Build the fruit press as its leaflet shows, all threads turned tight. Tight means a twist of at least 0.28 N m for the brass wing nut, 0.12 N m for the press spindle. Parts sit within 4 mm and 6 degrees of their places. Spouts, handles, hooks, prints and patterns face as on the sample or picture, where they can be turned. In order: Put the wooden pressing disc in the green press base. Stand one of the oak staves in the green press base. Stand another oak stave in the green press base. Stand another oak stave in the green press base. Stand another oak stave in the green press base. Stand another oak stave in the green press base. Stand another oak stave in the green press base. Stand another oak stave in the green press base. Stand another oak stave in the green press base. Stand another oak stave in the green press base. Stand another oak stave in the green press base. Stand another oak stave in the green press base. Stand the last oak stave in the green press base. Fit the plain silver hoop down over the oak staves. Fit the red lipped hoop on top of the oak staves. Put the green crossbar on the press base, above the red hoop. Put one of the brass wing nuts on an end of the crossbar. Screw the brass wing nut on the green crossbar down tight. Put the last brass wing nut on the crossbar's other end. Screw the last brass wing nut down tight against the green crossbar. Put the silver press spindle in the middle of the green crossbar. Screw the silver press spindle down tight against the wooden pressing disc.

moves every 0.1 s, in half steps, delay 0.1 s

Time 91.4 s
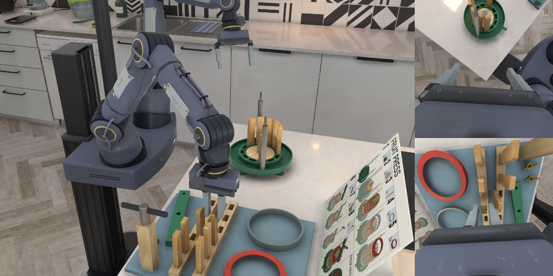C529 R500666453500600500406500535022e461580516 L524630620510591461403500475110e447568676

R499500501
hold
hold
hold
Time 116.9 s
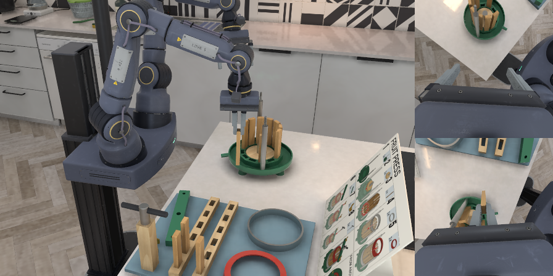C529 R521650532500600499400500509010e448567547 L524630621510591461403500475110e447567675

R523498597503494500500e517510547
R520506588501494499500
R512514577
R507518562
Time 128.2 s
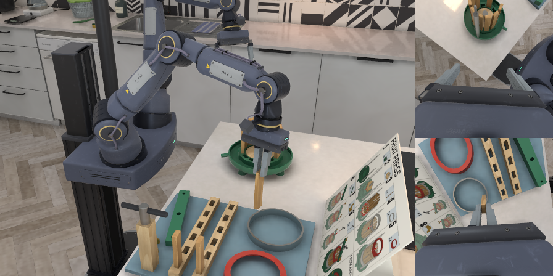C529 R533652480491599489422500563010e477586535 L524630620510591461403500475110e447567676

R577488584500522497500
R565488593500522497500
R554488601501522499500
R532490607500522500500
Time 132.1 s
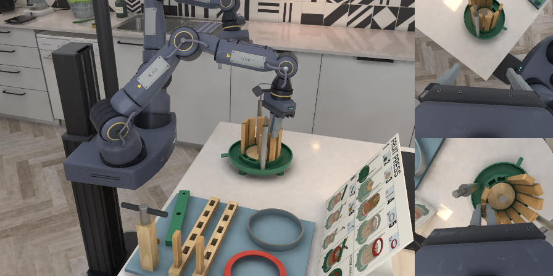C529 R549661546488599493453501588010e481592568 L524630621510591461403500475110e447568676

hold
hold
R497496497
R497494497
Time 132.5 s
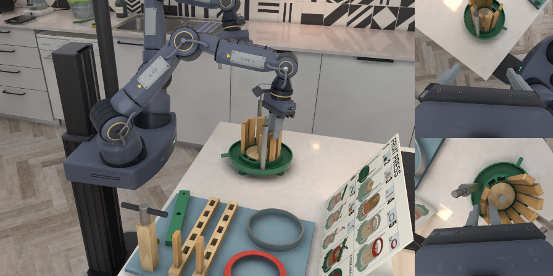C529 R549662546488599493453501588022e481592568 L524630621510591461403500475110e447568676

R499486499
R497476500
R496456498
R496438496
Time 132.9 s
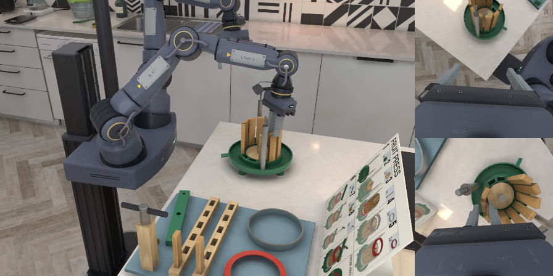C529 R549659546488599493453500588022e480591567 L524630621510591461403500475110e447568676

R493424490500498500500
R491418484501496499500
R484420471501492499500
R476422457501490499500
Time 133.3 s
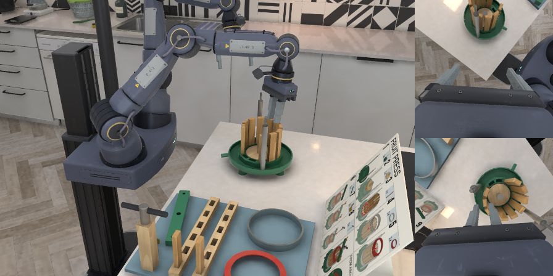C529 R548645544488599493452500588022e478588564 L524630621510591461403500475110e447568676

R465438434501486499500
R456458415503482497500
R451480404503482497500e466466466
R447492397503482497500
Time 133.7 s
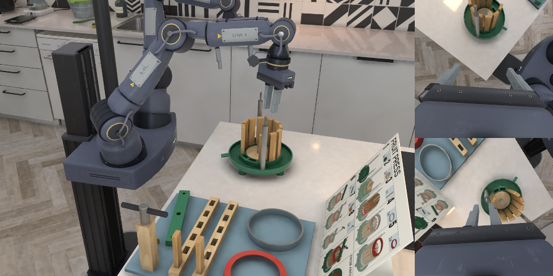C529 R542633532490599493444500583022e473582557 L524630621510591461403500475110e447568676

R447502397501480499500
R447508397501480499500
R447512397500480497500
R447514397502482496500
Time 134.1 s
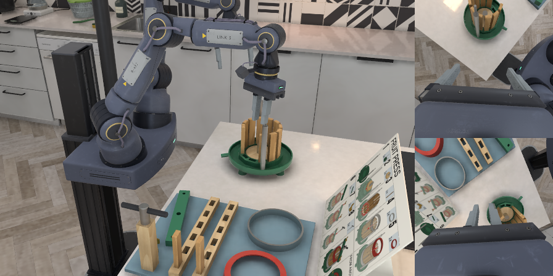C529 R532632511493600494433499574022e466576549 L524630621510591461403500475110e447567676

R448518401503482497500
R448520401503482497500
R449520402503480497500
R448522401501480499500
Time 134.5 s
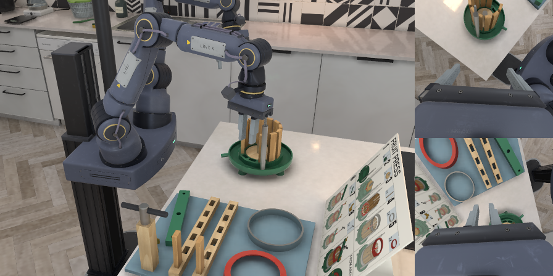C529 R522636490496600495424500564022e460573538 L524630620510591461403500475110e447567676

R449524402501480499500
R449526402503482497500
R448526401503482497500
R448526401503480497500
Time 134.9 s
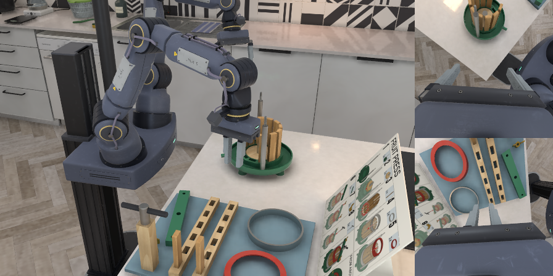C529 R511641470498600497415500553022e458574527 L524630620510591461403500475110e447567676

R451526404501480499500
R449528402501482499500
R449528402501484499500
R449528405501486499500e512544437
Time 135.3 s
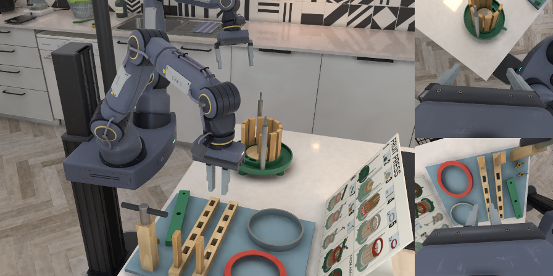C529 R501647449499600499409500541022e459579515 L524630620510591461403500475110e447567676

R456532418501490499500
R465536437
R478532463
R490526487
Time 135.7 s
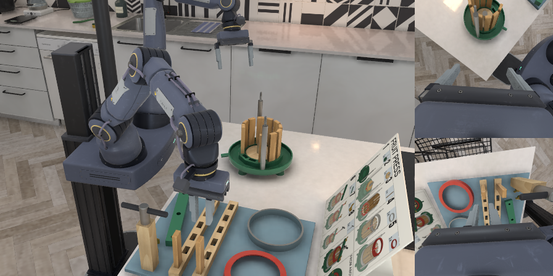C529 R493654432500600500406500534022e461588503 L524630620510591461403500475110e447568676

R497512500
R499504501
R499498501
hold
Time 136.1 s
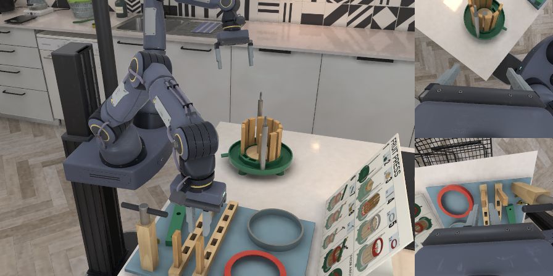C529 R491658430500600500406500534022e461589501 L524630620510591461403500475110e447568676

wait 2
R498498504
hold
R498498504
hold
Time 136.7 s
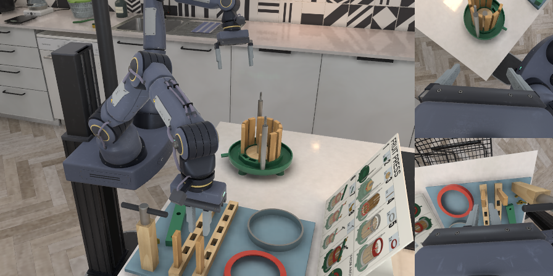C529 R492658430500600500406500535022e461589501 L524630620510591461403500475110e447568676

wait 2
R497504503
R499514501
R499526501
R500534500
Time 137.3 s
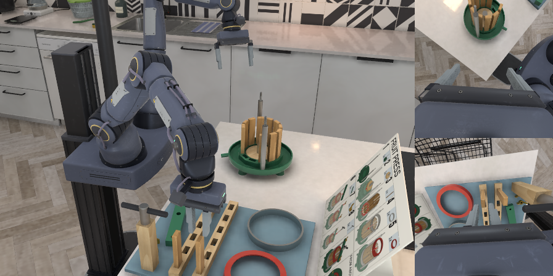C529 R492659430500600500406500535022e461589502 L524630620510591461403500475110e447568676

R499530501
R499520501
R497510503
hold
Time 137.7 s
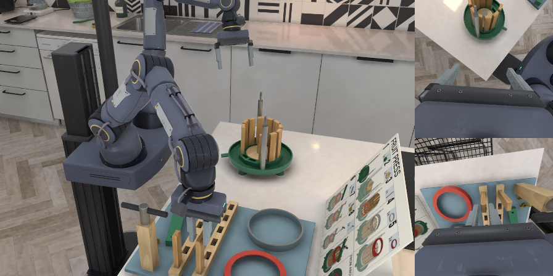C529 R492665430500600500406500535022e462591501 L524630620510591461403500475110e447568676

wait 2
R499498501500500500478
hold
R499500501
hold
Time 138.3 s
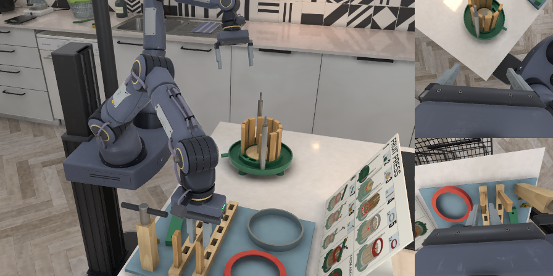C529 R491666430500600500406500535022e462591501 L524630620510591461403500475110e447568676

hold
hold
R499496501
R499494501
R499486501
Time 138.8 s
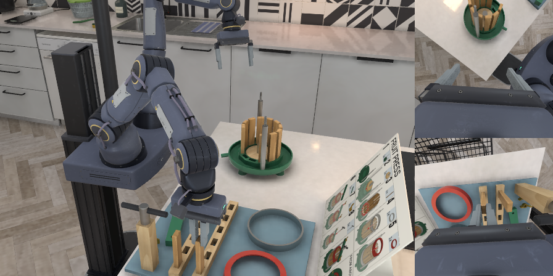C529 R492666430500600500406500535010e462591501 L524630620510591461403500475110e447568676

R498476504
R500466506
R501460513
R506466536500498500500
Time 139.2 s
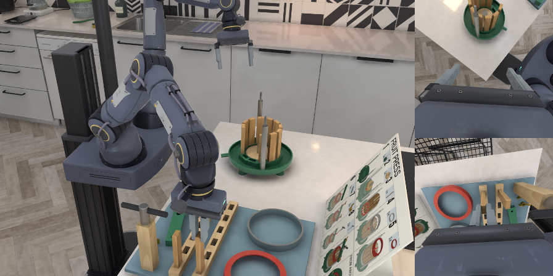C529 R492662430500600500406500535010e462590501 L524630620510591461403500475110e447568676

R512474563500496500500
R519482587500490500500
R522486603500486500500
R525488611500480500500e474452566
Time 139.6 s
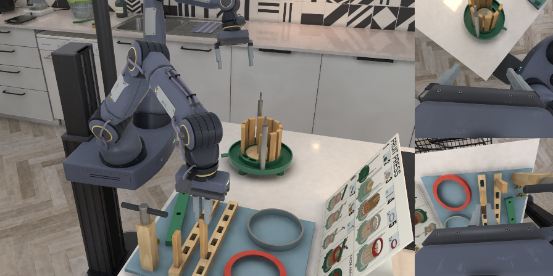C529 R494657441500600500405500532010e459582509 L524630620510591461403500475110e447568676

R524488610500476500500e473458559
R525488611501474501500
R525488611501474501500
R526490613500474500500
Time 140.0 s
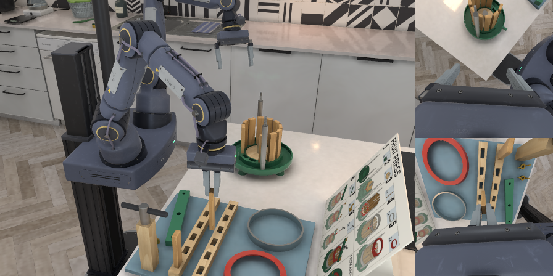C529 R500655463500600500401500516010e452573522 L524630620510591461403500475110e447567676

R525490611501474499500
R524490612501474499500
R524488610501476501500
R526488613500474500500
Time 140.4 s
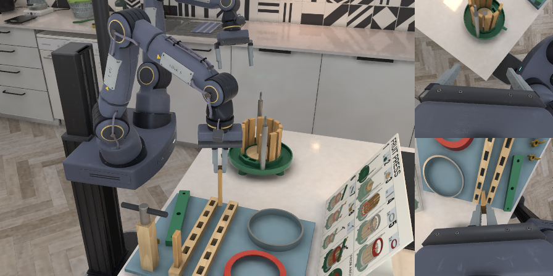C529 R505653486500600500400500498010e445568529 L524630620510591461403500475110e447567676

R526490613500474500500
R525490611500474500500
R525490611501476501500
R524490610503474500500
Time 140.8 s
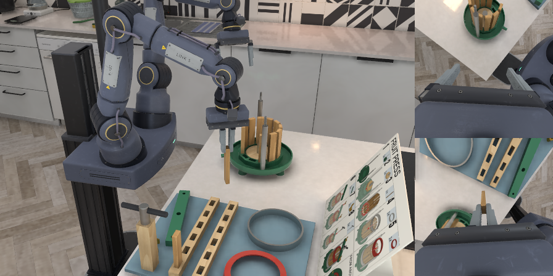C529 R511651509500600499402500479010e441566534 L524630620510591461403500475110e447567675

R525490608501474499500
R527490607501476499500e513500540
R527492601500480500500
R528498594500484500500
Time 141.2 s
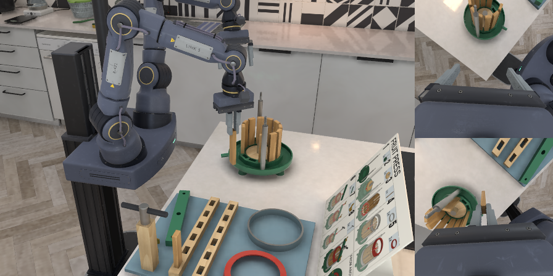C529 R517649531500600500407500462010e443565541 L524630620510591461403500475110e447567675

R530506579500488500500
R535516563
R535520546
R529520528501500499500
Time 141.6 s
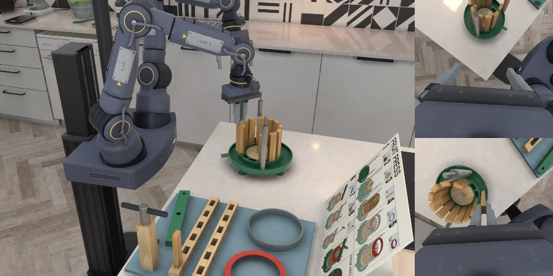C529 R523651548500600499411499454010e449567549 L524630621510591461403500475110e447567676

R521516513
R510508505
hold
hold
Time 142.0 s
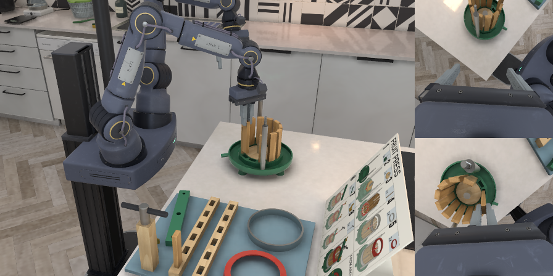C529 R528654553500600500411500454010e454569552 L524630621510591461403500475110e447568676

hold
hold
R497500497
R496500496
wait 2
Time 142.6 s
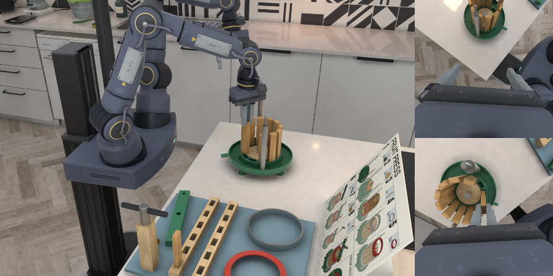C529 R528654552500600500411500454010e454569552 L524630621510591461403500475110e447567676

hold
R499504499
R497510497
R496518498
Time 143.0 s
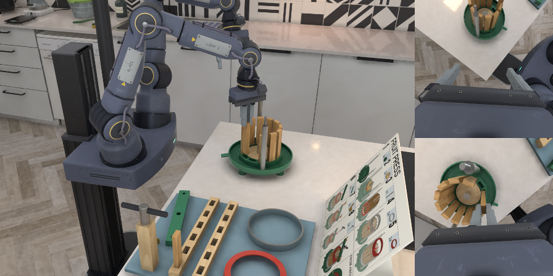C529 R528655552500600500411500454010e454569552 L524630621510591461403500475110e447567676

R496522498
R497524500
R497524500
R497520500
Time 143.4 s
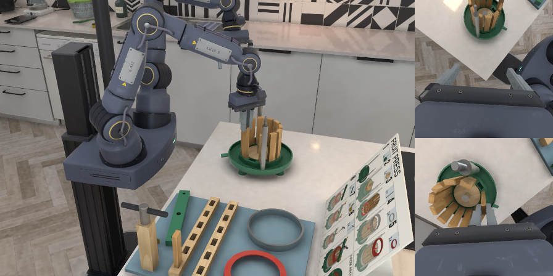C529 R528660552500600500411500454010e455570552 L524630621510591461403500475110e447567676

R499512499
R499506499
hold
hold
R496500498500500500512
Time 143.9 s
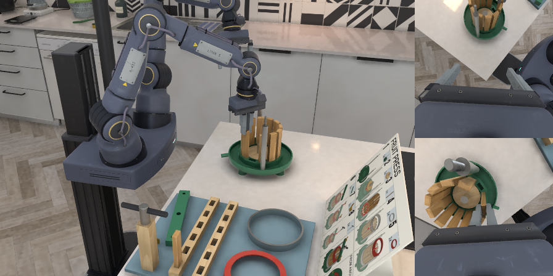C529 R528662552500600500411500454010e457571552 L524630621510591461403500475110e447567676

hold
hold
hold
R499498499
hold
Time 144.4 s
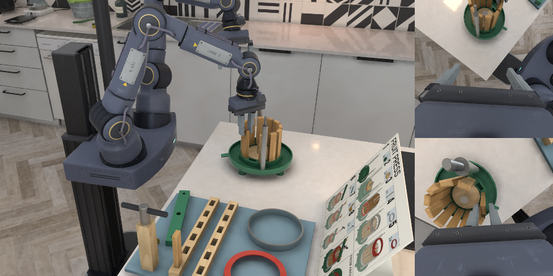C529 R528662552500600500411500454022e457571552 L524630621510591461403500475110e447568676

hold
R497494500
R497488500
R499480499
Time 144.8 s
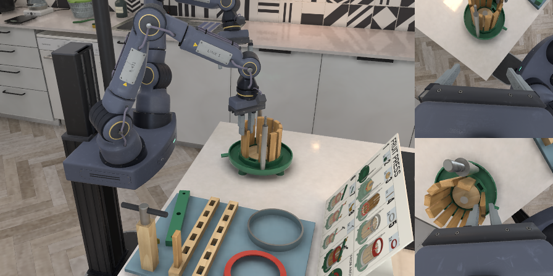C529 R528662552500600500411500454022e457571552 L524630621510591461403500475110e447568676

R495470491
R489464480
R479470457499502499500
R468482431499506499500
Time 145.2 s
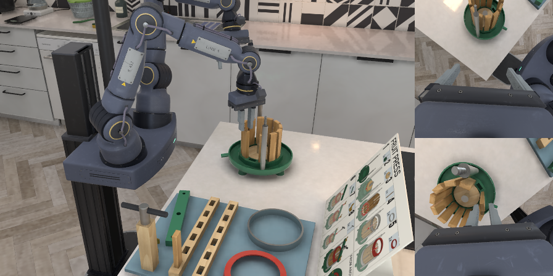C529 R527657550500600500411500454022e454569551 L524630621510591461403500475110e447567676

R460490408497512500500
R456496398496518498500
R452498394493522498500
R452498394492524497500
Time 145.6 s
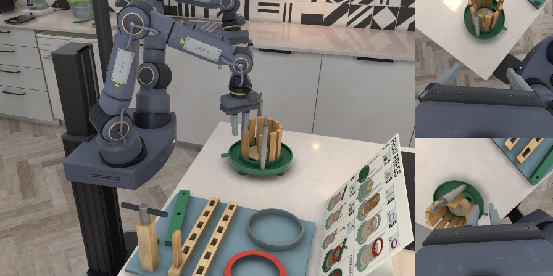C529 R520654533501600498408500461022e447567543 L524630621510591461403500475110e447567676

R454498392492526497500
R454498392492526497500e475496477
R452496391492526500500
R452496394492526500500
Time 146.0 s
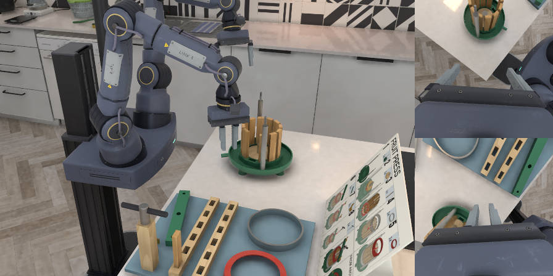C529 R511654511502600492402500478022e440565536 L524630620510591461403500475110e447567676

R450496391492526500500
R451498392490526498500
R452498394490526498500
R454498395490526501500
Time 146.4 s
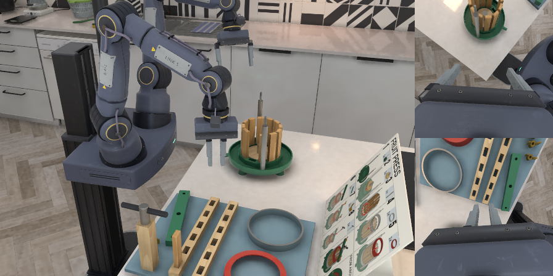C529 R501654489500599486400500497022e437565532 L524630620510591461403500475110e447567675

R452496394491526503500
R451496392490526501500
R451498395492524500500
R451498395493524501500
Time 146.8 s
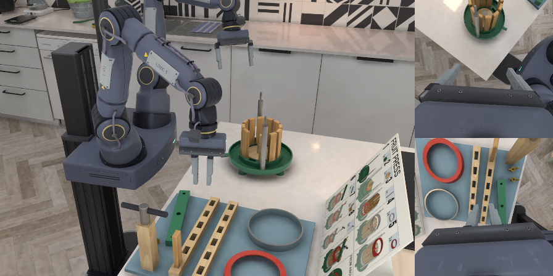C529 R492653466497598481401500515022e440567528 L524630620510591461403500475110e447567675

R451496392491524503500
R454498398493520501500
R459506412494514500500
R468516434
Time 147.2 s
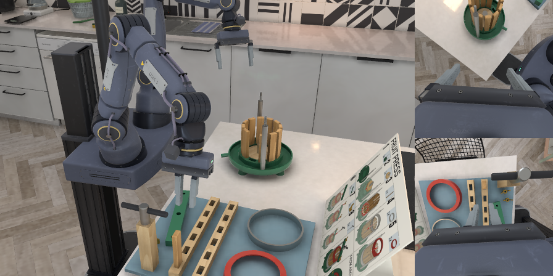C529 R482653445492597477405500531022e447571521 L524630620510591461403500475110e447567676

R481522460499502501500
R491520481
R497512497
hold
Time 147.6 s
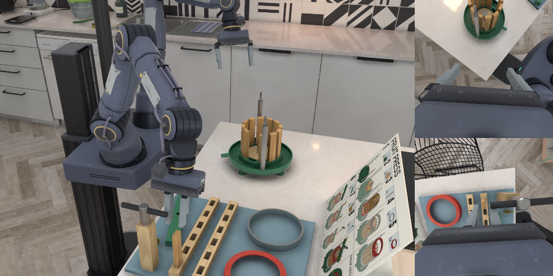C529 R478657435491597476406499534022e452575516 L524630620510591461403500475110e447567676

hold
hold
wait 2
R500498503
R501498504
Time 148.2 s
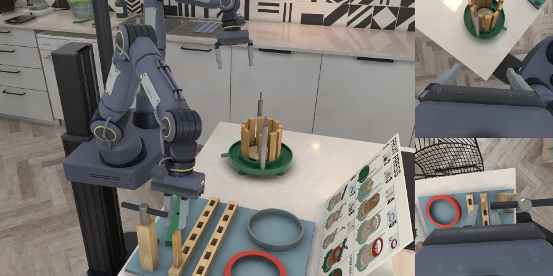C529 R478658435491597476406500534022e452575516 L524630620510591461403500475110e447567676

hold
hold
hold
R496506501
R496514501
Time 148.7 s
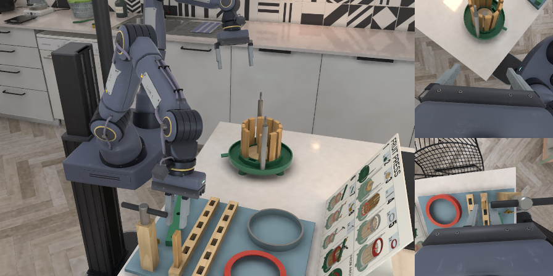C529 R478658435491597476406500534022e452575516 L524630620510591461403500475110e447567676

R499526501
R500534500
R499530501
R497520500
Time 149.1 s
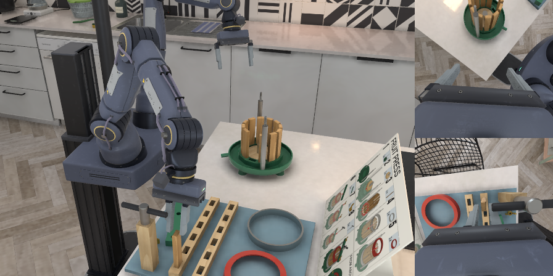C529 R478664435491597476406499534022e453576515 L524630620510591461403500475110e447567676

R497510503
hold
hold
hold
R499498501499500499478
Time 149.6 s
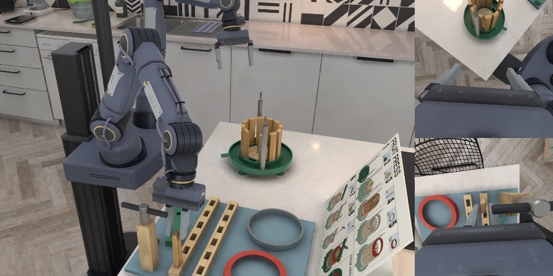C529 R478666435491597476406500534022e454577514 L524630620510591461403500475110e447567676

R499500501
R499500501
hold
hold
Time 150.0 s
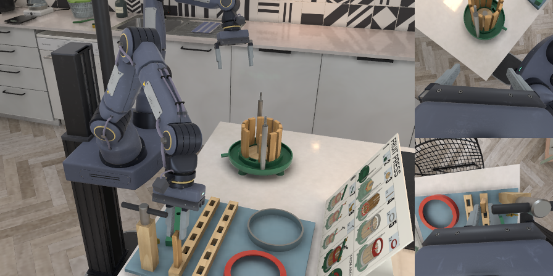C529 R478666435491597476406500534013e454577515 L524630620510591461403500475110e447567676

hold
hold
R499494501
R499484501
R499474501
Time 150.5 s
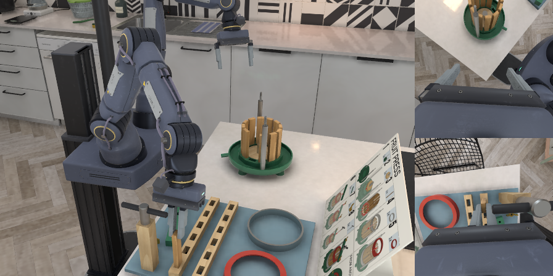C529 R478666435491597476406500534010e454577515 L524630620510591461403500475110e447567676

R500466506
R502462514
R514466539501496501500
R528474562500492500500e488478539
